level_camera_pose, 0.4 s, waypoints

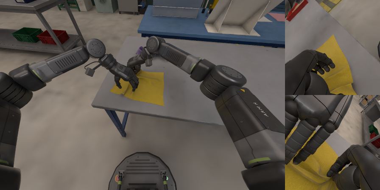R -50 440 461, -4 100 0, -99 -4 17, 0, tips 6 51 119, 18 47 123, 3 61 127, -12 48 122, -28 51 110. L -83 418 343, 3 100 -1, -98 3 21, 60, tips 15 -10 125, 22 -84 126, 4 -84 126, -13 -85 122, -28 -87 110. Base. Head 0 46. Camera 463, 0 82 58, 100 0 0
R487610365496600500401496517000t500500500i500500500m500500500r500500500l500500500 L479604336503600499402503521060t500500500i500500500m500500500r500500500l500500500 B500500500 E500500

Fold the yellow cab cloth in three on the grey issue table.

R488610365t513521488i502489495m502485493 L479610337503600500403503523060
